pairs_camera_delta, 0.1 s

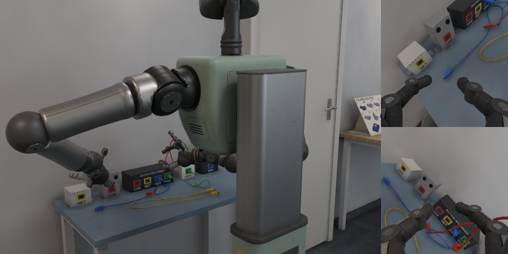R -108 121 1572, -85 8 52, 25 -81 53, 30, tips 0 -25 145, 23 103 129, 0 23 147, -23 101 131. L -344 206 1465, -10 39 92, 92 38 -6, 35, tips 0 27 144, 23 -102 129, 0 -26 146, -23 -102 129. Base. Camera 1423, -1 -98 -20

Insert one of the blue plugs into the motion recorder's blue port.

R: position x=-3 y=-19 z=-15 rotation rx=+1.8 ry=-7.9 rz=-0.9 grip=+1 thumb thumb_x=+0 thumb_y=+0 thumb_z=+0 index index_x=+0 index_y=+0 index_z=+1 middle middle_x=+0 middle_y=+0 middle_z=+0 ring ring_x=+0 ring_y=+3 ring_z=-3 | L: position x=+0 y=+0 z=+0 grip=+1 thumb thumb_x=+0 thumb_y=+1 thumb_z=+0 index index_x=+0 index_y=+0 index_z=+1 middle middle_x=+0 middle_y=+0 middle_z=+0 ring ring_x=+0 ring_y=+0 ring_z=+0 | base forward=+0 left=+0 turn_left=+0.0
